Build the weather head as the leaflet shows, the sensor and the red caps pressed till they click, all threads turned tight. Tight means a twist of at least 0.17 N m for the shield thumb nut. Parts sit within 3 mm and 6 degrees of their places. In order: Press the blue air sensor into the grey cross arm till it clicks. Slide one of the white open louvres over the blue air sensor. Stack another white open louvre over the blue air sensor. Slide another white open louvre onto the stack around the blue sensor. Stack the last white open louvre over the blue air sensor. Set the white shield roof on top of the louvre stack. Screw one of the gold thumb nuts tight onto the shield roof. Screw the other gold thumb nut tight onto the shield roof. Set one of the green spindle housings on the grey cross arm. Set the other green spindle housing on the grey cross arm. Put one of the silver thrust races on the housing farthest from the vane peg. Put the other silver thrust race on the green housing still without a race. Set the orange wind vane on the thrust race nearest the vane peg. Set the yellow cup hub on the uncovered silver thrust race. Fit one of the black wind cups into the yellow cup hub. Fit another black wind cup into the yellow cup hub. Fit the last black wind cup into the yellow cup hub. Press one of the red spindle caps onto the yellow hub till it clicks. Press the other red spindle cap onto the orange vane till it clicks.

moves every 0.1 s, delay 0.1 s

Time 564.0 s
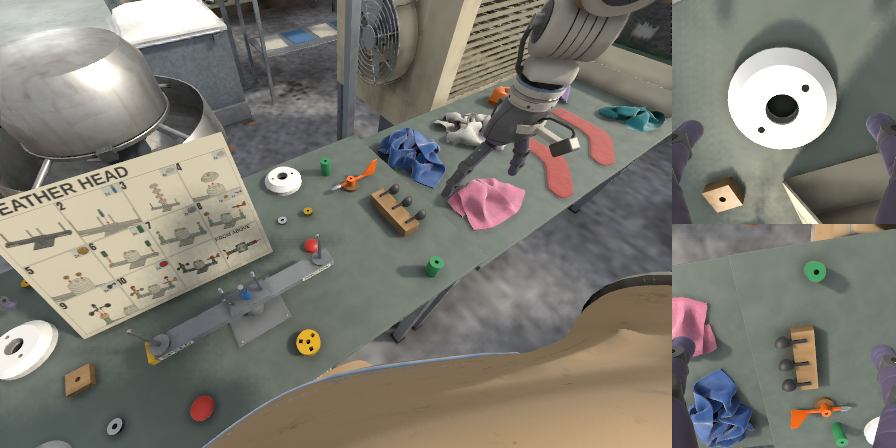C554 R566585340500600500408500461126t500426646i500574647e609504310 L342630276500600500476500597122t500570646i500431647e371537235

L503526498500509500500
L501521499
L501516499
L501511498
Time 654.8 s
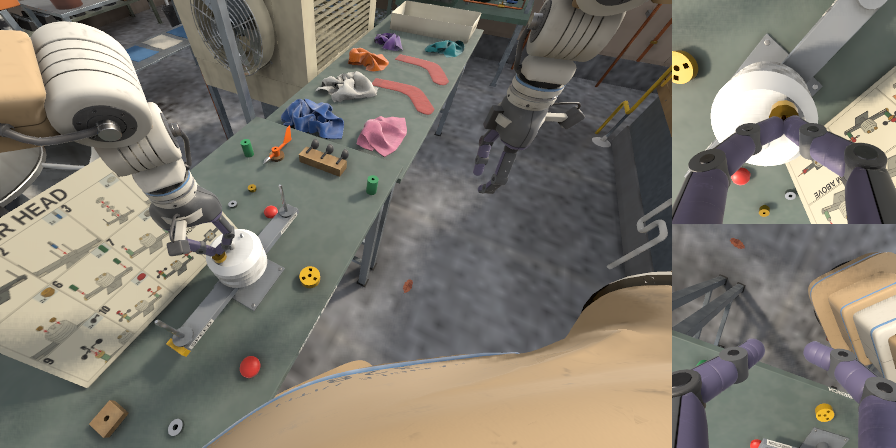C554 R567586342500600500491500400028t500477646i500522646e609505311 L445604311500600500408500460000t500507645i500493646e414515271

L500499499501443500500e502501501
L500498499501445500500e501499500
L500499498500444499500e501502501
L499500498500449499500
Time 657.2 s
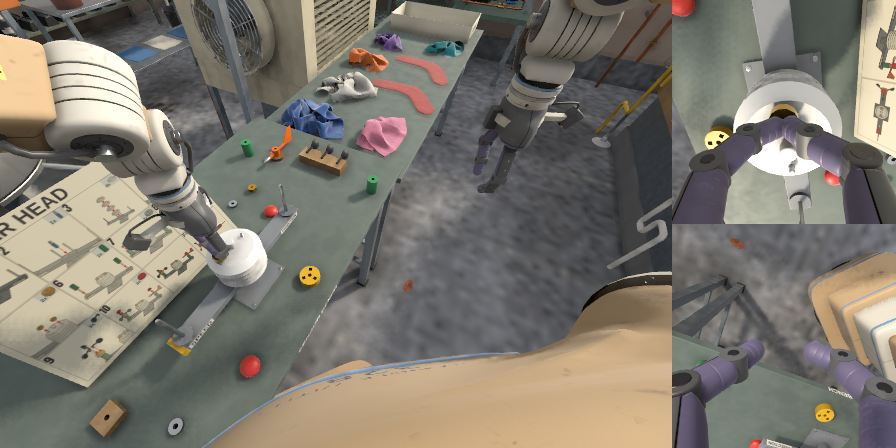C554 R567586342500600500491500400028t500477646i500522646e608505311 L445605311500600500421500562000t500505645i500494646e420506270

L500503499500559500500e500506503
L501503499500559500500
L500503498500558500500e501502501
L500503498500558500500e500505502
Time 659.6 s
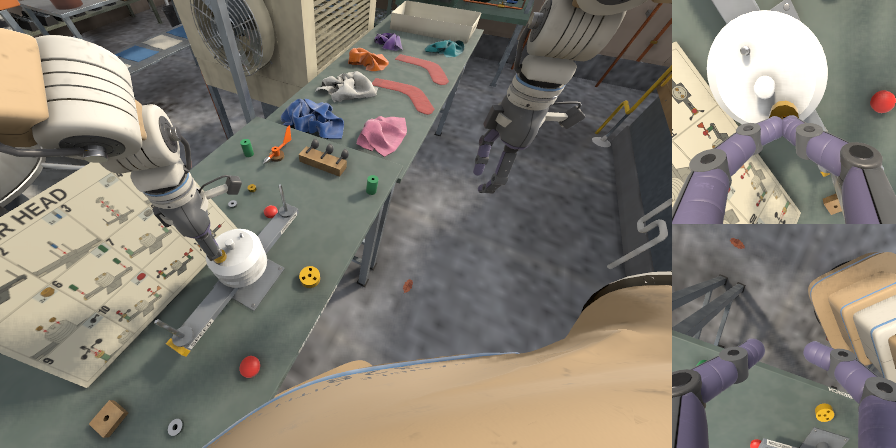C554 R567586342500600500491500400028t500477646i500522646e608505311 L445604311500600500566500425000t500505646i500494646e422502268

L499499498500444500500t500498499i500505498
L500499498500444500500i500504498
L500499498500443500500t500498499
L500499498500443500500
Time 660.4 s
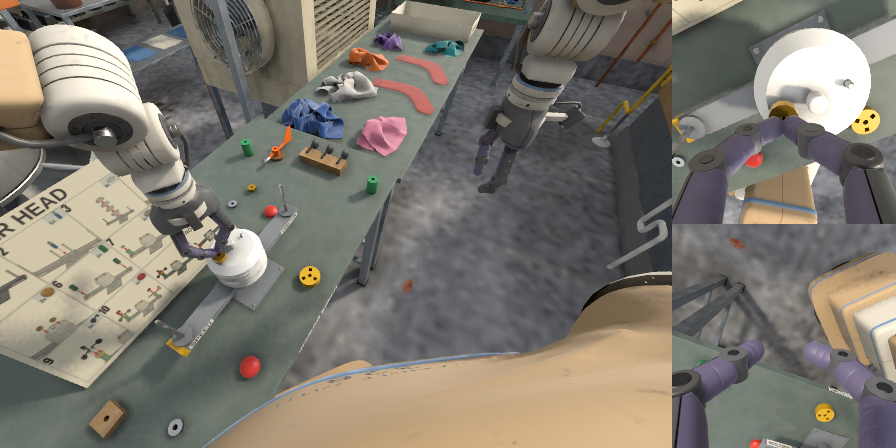C554 R567586342500600500491500400028t500477646i500522646e609505310 L445604311500600500568500573000t500506646i500493646e415512270

L500499498500444500500e500509503
L500499498500444500500e503503502
L500499498500444500500e504499501
L499499498500443500500
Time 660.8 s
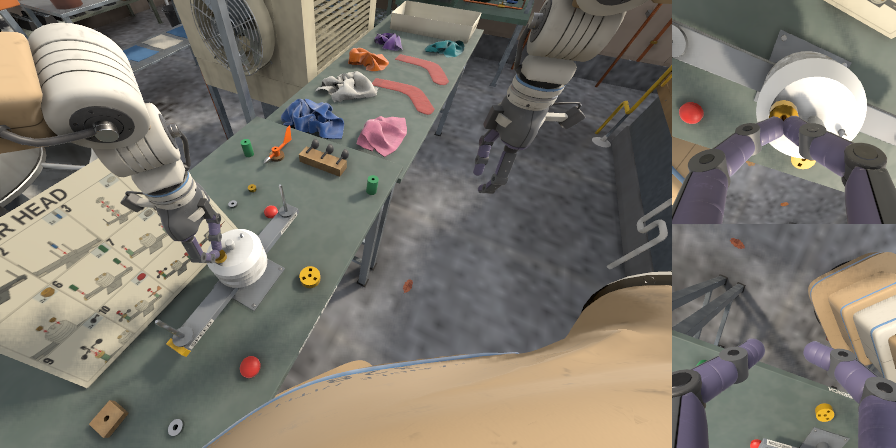C554 R567586342500600500491500400028t500477646i500522646e609505310 L446604311500600500491500600000t500507645i500493646e414515271

L499499498500445500500e503500501
L499499498500444500500t500498499
L500499498500445500500e503500501
L499499498500444500500e504499501
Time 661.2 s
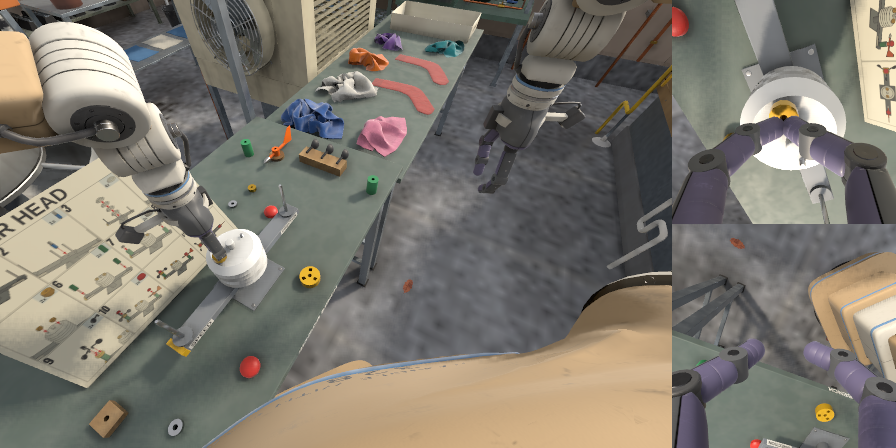C554 R567586342500600500491500400028t500477646i500522646e609505310 L446604311500600500421500561000t500507645i500493646e414515271

L499498499500443500500e503500501
L500499498500443499500e502501501
L500499498500443499500e502501501
L499499498500444500500e503500501
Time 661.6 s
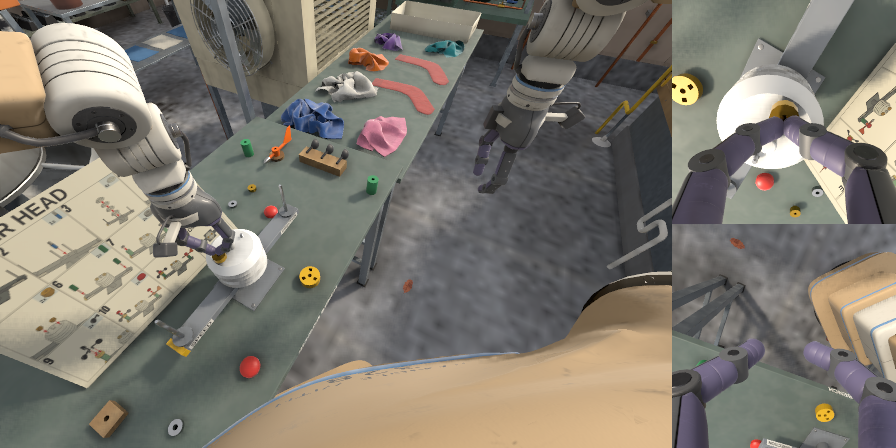C554 R567586342500600500491500400028t500477646i500522646e609505310 L446604311500600500402500481000t500507645i500494646e414515271

L499499498500444500500
L499499498500443500500i500503499e501502501
L499499498500444500500e504499501
L500498499501444500500e503500501
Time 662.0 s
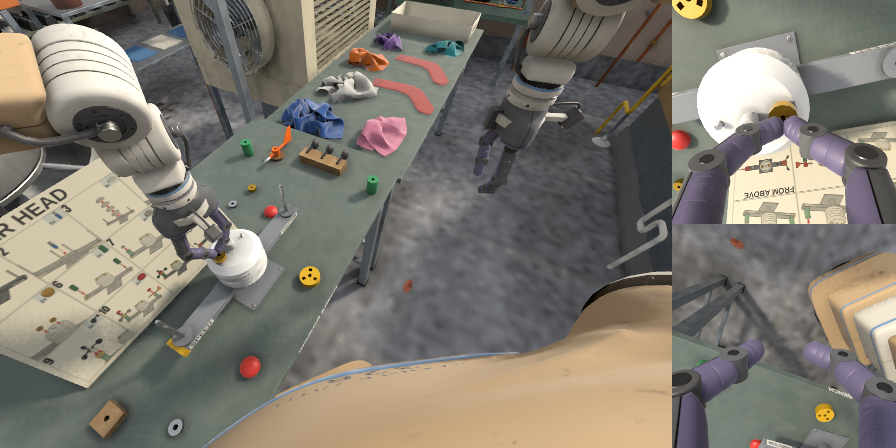C554 R567586342500600500491500400028t500477646i500522646e609505310 L445604311500600500447500415000t500507645i500493646e414515271

L500500498501447500500
L499504498500467500500
L499507498500487500500
L499505498
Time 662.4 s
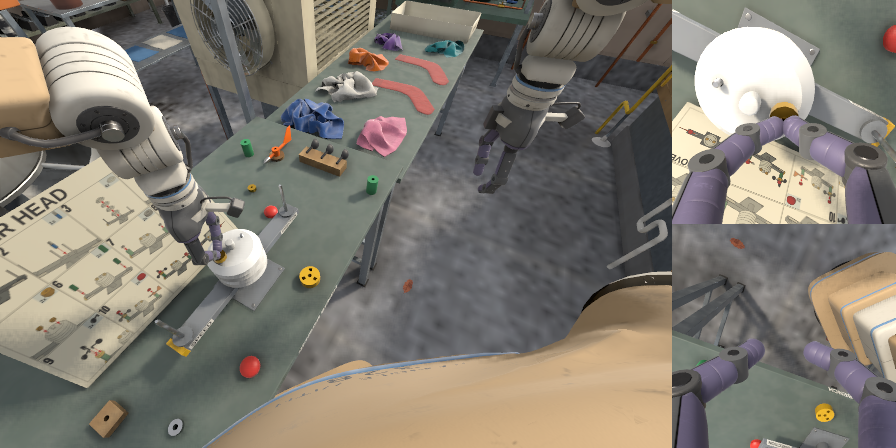C554 R567586342500600500491500400028t500477646i500522646e609505311 L445605311500600500505500400000t500507645i500493646e414517271

Lt500496499i500506498
Lt500491497i500512495
Lt500489496i500516493
L499503498500504500500
L499503499500524500500
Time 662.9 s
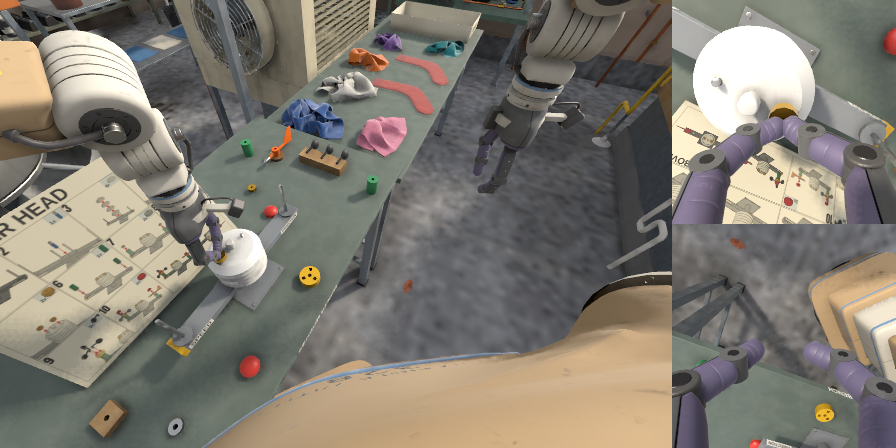C554 R567586342500600500491500400028t500477646i500522646e608505311 L445606311500600500506500400000t500506645i500494646e413518272

L499503499500545500500t500489496
L499503499500555500500e506490499
L499503499500557500500i500516493
L499503499500558500500t500489495
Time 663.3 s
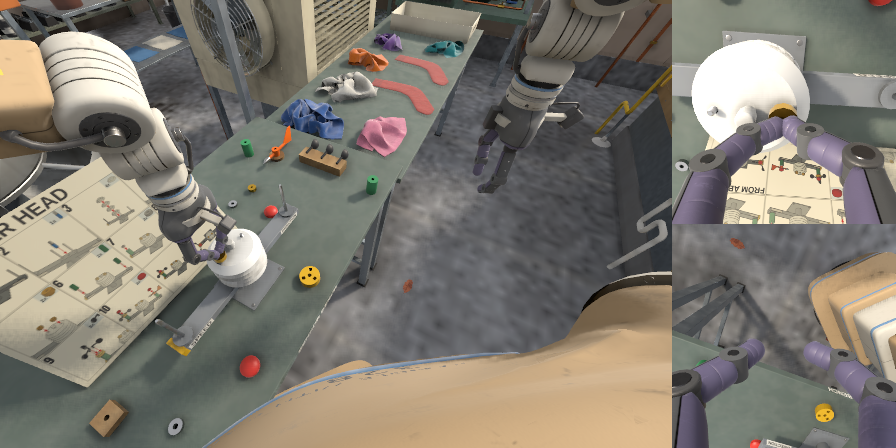C554 R566586342500600500491500400028t500477646i500522646e608505311 L445606311500600500455500411000t500505645i500494646e415515271

L500503499500558500500
L500503499501558500500e509490499
L500503499501558499500
L500503499500559500500
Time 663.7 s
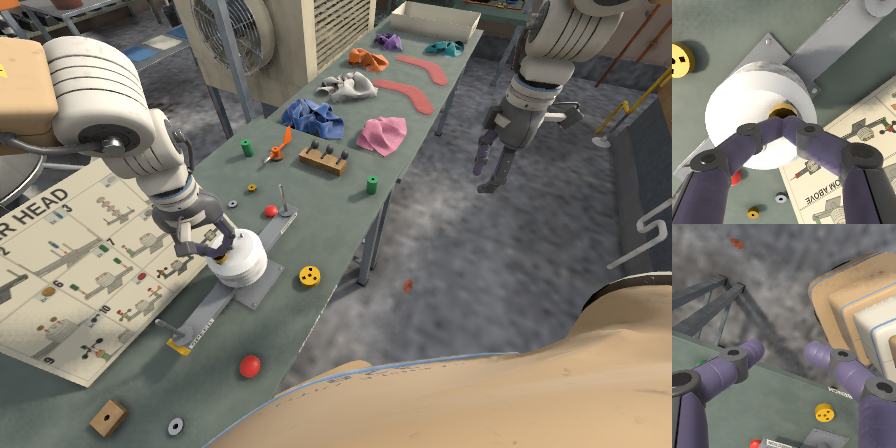C554 R567586342500600500491500400028t500477646i500522646e608505311 L445606311500600500404499473000t500505645i500494646e417510271

L500503499500559500500
L500503499500557500500e505498500
L500503498500559500500e502502501
L500503498500559500500e501504502
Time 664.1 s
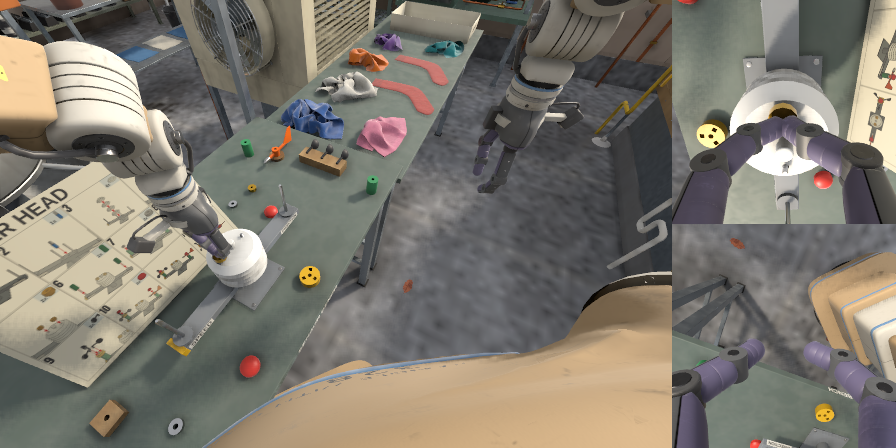C554 R567586342500600500491500400028t500477646i500522646e608505311 L445606311500600500416500554000t500505645i500494646e420506270

L500503498500558500500
L500503498500557500500e502503502
L500503498500557500500e500505502
L500503498500558500500e500505502
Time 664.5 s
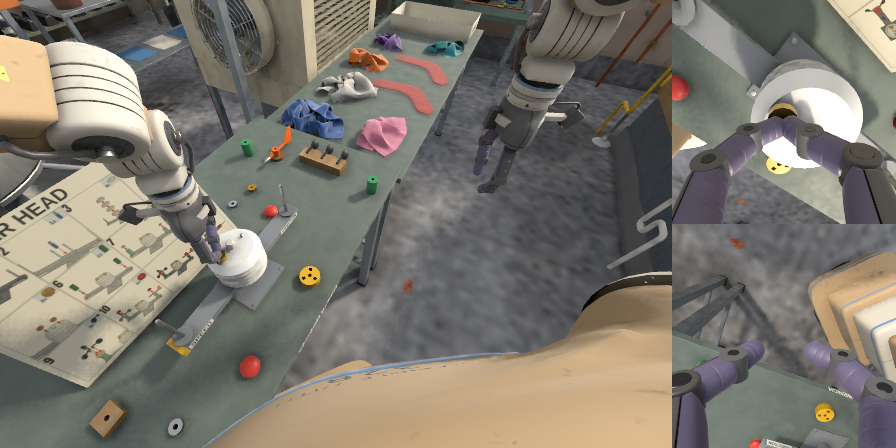C554 R567586342500600500491500400028t500477646i500522646e608505311 L445606311500600500484500599000t500505645i500494646e420506270

L500503497500558500500
L499503497500558500500e501504502
L499503498500557500500
L499503498500558500500e501504502
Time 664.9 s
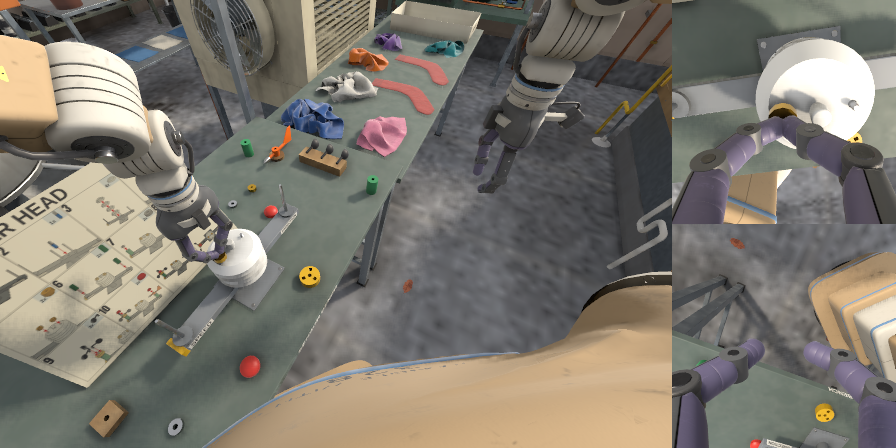C554 R567586342500600500491500400028t500477646i500522646e608505311 L445606311500600500563500578000t500505645i500494646e420506269

L499503498500558500500e500506503
L499503498500558500500e500506503
L499503498500557500500
L499503498500557500500e503503502
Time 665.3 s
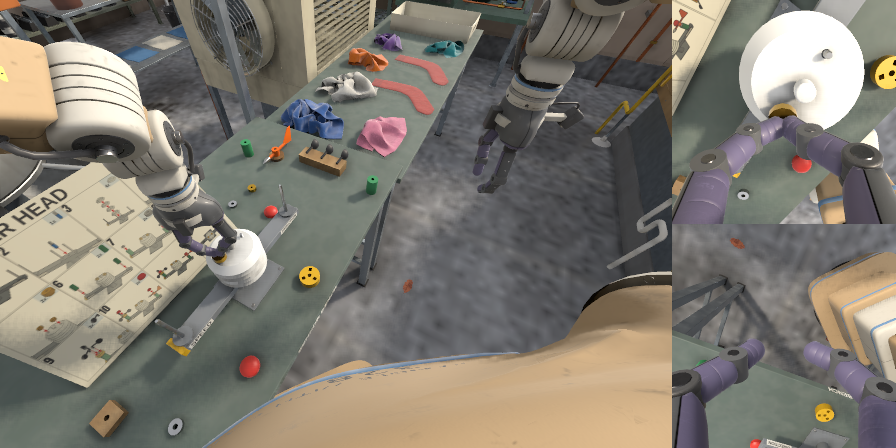C554 R566586342500600500491500400028t500477646i500522646e608505311 L445606311500600500600500505000t500505645i500494646e419506270

L499503498500558500500
L499503498500558500500t500490496i500515493
L499502498500554500500t500492497i500512495
L499498498500534500500t500491496i500513494
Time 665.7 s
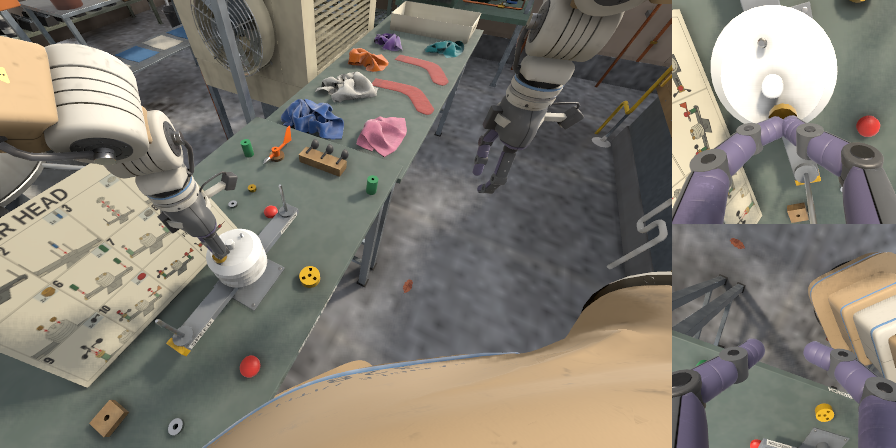C554 R566586342500600500491500400028t500477646i500522646e608505311 L446606311500600500571500429000t500505645i500494646e421504269

L499494498t500490496i500515494
L499494498501503500500t500489495i500516492
Li500517492
hold
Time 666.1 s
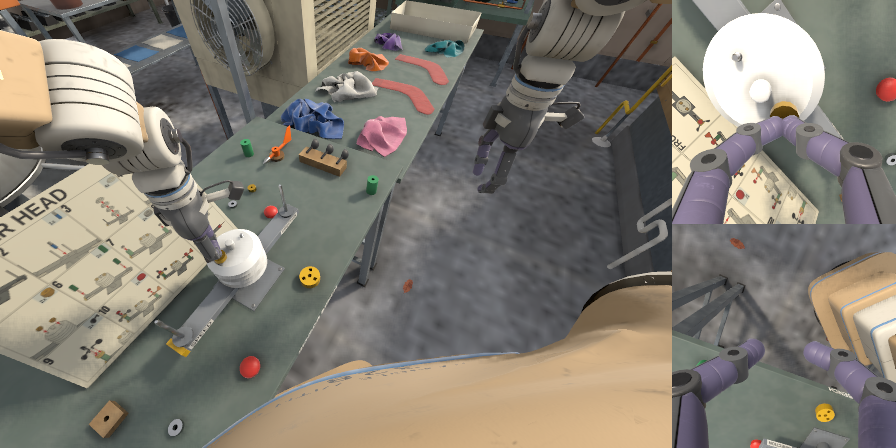C554 R567586342500600500491500400028t500477646i500522646e608505310 L445604311500600500547500412000t500505646i500494647e423502268

hold
L499499499500477500500
L499499499500454500500
L499499499500444500500t500492496i500513494
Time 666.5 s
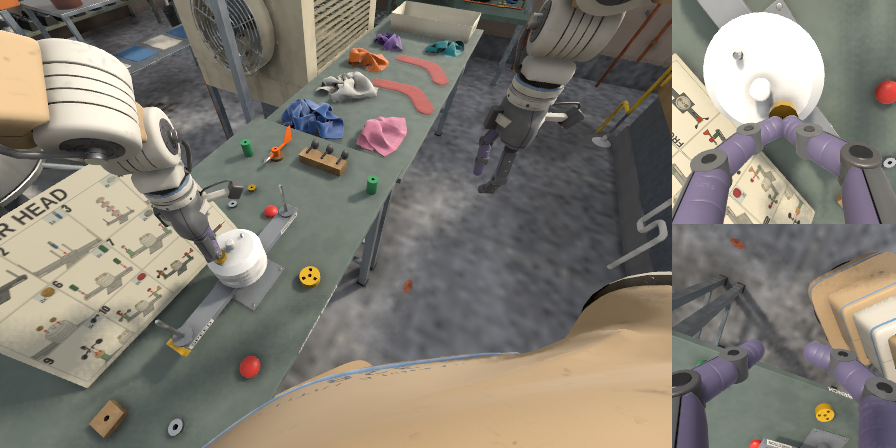C554 R567586342500600500491500400028t500477646i500522646e608505311 L445604311500600500557500418000t500505646i500494647e422502268

L499499498500443500500t500498499i500505498
L500499498500443500500i500504498
L499499498500443500500t500498498
L499499498500443500500
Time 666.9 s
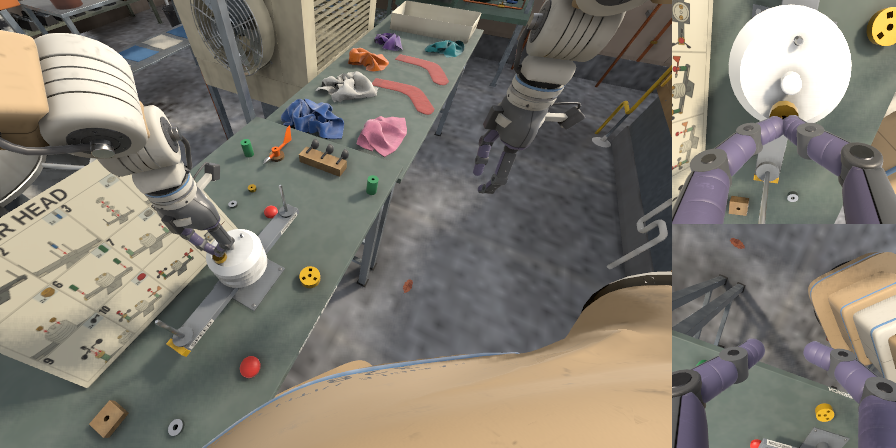C554 R567586342500600500491500400028t500477646i500522646e609505311 L446604311500600500599500487000t500506646i500493647e418507269

L500499498500444500500
L500499498500443500500i500504498
L499499498500444500500
L499499499500443500500
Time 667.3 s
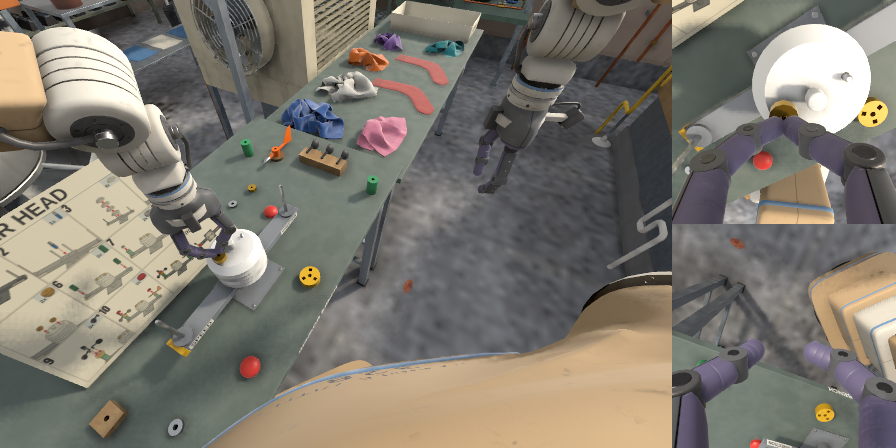C554 R567586342500600500491500400028t500477646i500522646e609505311 L446604311500600500576500565000t500507645i500494647e415512270

L500499498500443500500t500498499e500507502
L500499498500443500500e501503501
L500499498500444500500e503500501
L499499498500444500500e503500501
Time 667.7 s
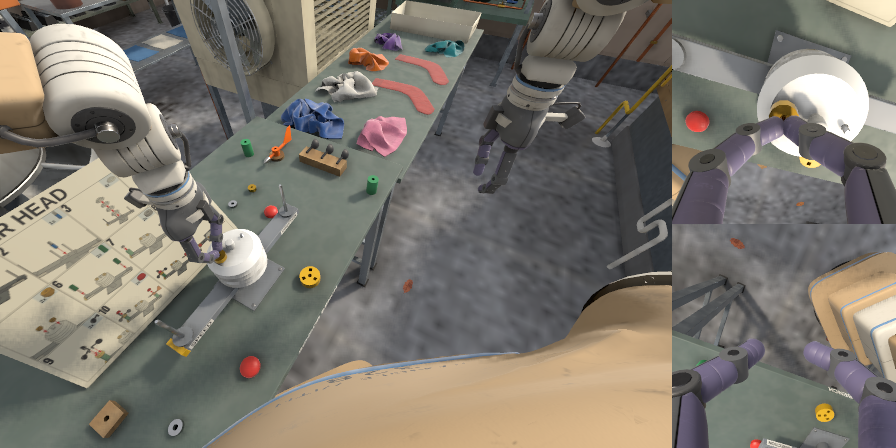C554 R567586342500600500491500400028t500477646i500522646e609505310 L446604311500600500502500600000t500507645i500494646e414515271

L499499498500443500500e503501501
L499499498500443500500e502501501
L500499498500444500500e502501501
L500499498500445500500e503500501
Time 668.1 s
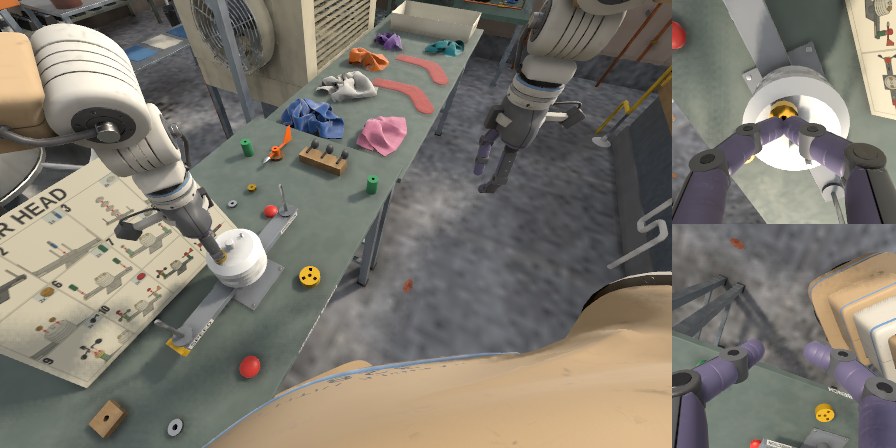C554 R567586342500600500491500400028t500477646i500522646e609505310 L445604311500600500427500568000t500507645i500494646e414515271

L499499498500444500500e502501501
L499498499500443500500e502501501
L499499499500444499500e501503501
L500499498500443500500e502502501
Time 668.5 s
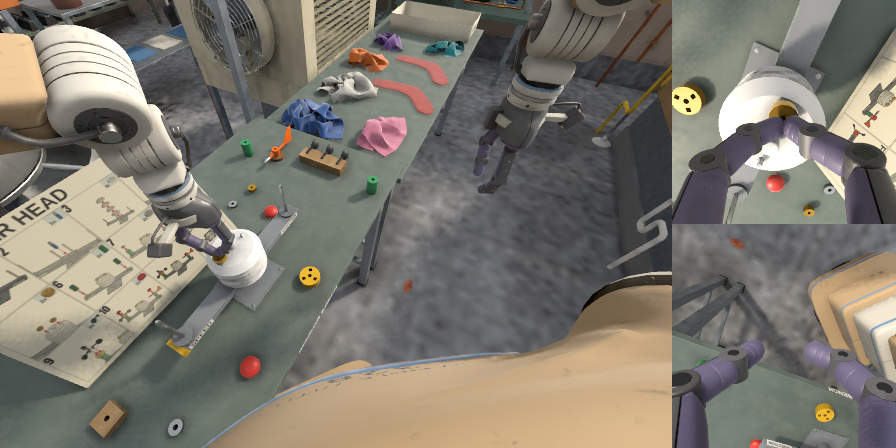C554 R567586342500600500491500400028t500477646i500522646e609505311 L445604311500600500400500492000t500507645i500494646e414515271

L499499498500443500500e503500501
L499499498500444500500e502501501
L499499498501444500500i500503499e502501501
L500499498501443500500
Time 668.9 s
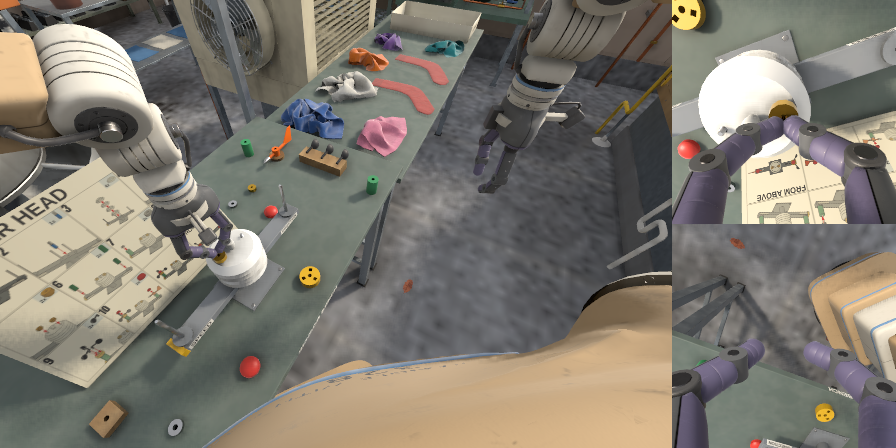C554 R567586342500600500491500400028t500477646i500522646e609505310 L445604311500600499439499421000t500507645i500494646e414515271

L500499498500446500500e500507502
L499503498500466500500
L499507498i500503498
L499506498
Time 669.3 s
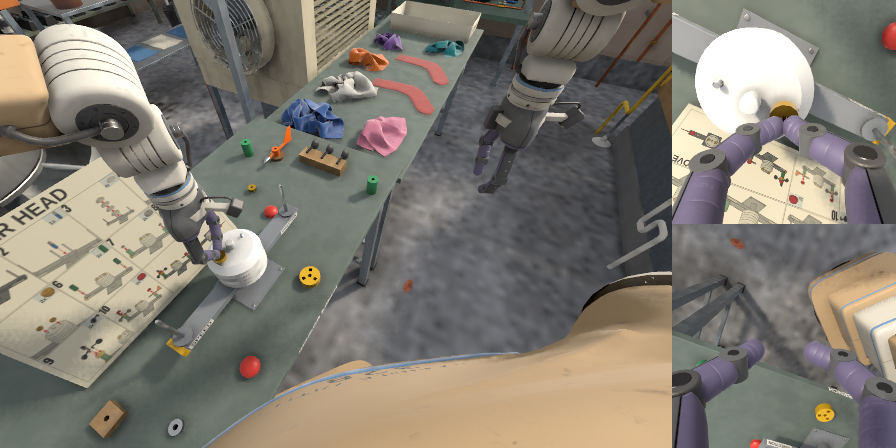C554 R567586342500600500491500400028t500477646i500522646e609505311 L446605311500600500505500400000t500507645i500493646e414517271

Lt500496498i500506497
Lt500492497i500513495
Lt500489496i500516493
L499503499500504500500
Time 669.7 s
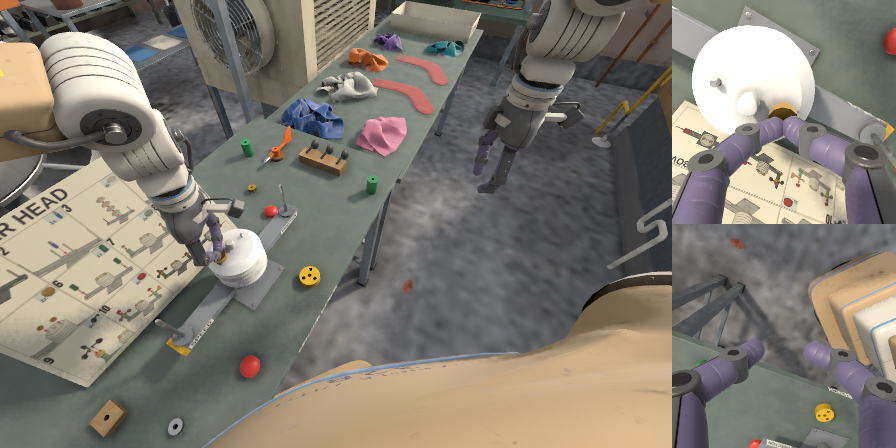C554 R567586342500600500491500400028t500477646i500522646e608505311 L445606311500600500506500400000t500506645i500494645e413518272

L499503499500523500500i500515493
L499503499500545500500
L499503499501556500500i500516493
L499503499501557500500t500489496e506490499
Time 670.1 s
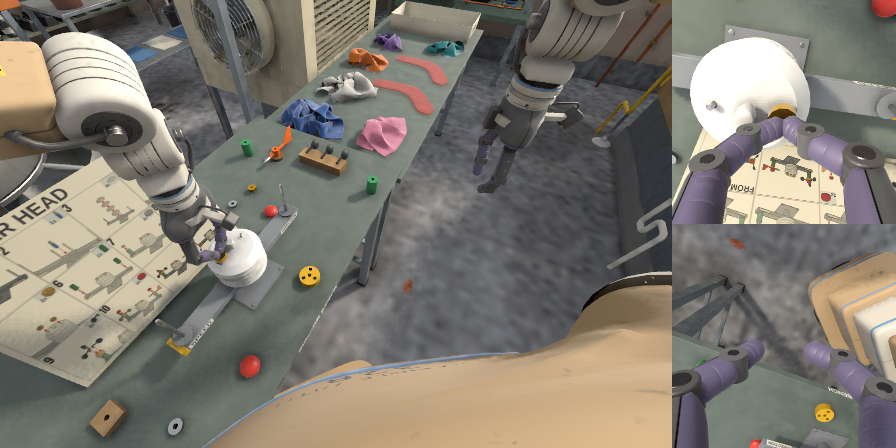C554 R566586342500600500491500400028t500477646i500522646e608505311 L445606311500600499465499406000t500505645i500494646e414517272

L499503499500558500500
L499503499500558500500
L500503500500558500500t500489495e508491499
L500503499500558500500
